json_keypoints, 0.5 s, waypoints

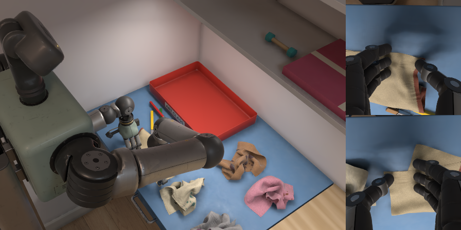R 400 7 20, -1 7 -100, -1 100 7, 31, tips 0 -24 145, 23 23 147, 0 24 147, -23 24 147. L 403 215 18, -1 -3 -100, 10 99 -3, 37, tips 0 28 144, 23 -27 147, 0 -27 147, -23 -27 147. Base. Camera -91 -763 1349, 41 55 -73, 81 -59 1
{"right": {"points": [400.9, -1.7, 139.8, 399.8, -18.4, 18.3, 399.3, 32.1, 21.9], "thumb": [0.0, -24.4, 145.2], "index": [23.0, 23.3, 146.7], "middle": [0.0, 23.9, 146.7], "ring": [-23.0, 23.8, 146.7]}, "left": {"points": [404.5, 218.6, 138.3, 405.8, 243.4, 17.5, 399.9, 186.6, 19.3], "thumb": [0.0, 27.8, 144.5], "index": [23.0, -26.6, 146.8], "middle": [0.0, -27.0, 146.9], "ring": [-23.0, -27.3, 146.8]}, "base": [0.0, 0.0, 0.000]}

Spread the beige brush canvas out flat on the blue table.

{"right": {"points": [400.8, -1.8, 136.4, 399.5, -12.7, 15.3, 399.1, 26.9, 18.2], "thumb": [0.0, -19.9, 145.1], "index": [23.0, 16.9, 146.7], "middle": [0.0, 17.5, 146.7], "ring": [-23.0, 17.4, 146.8]}, "left": {"points": [404.7, 217.3, 135.0, 404.8, 235.8, 14.2, 400.2, 190.5, 15.9], "thumb": [0.0, 23.5, 145.3], "index": [23.0, -20.2, 146.8], "middle": [0.0, -19.8, 146.9], "ring": [-23.0, -20.6, 146.9]}, "base": [0.0, 0.5, 0.000]}
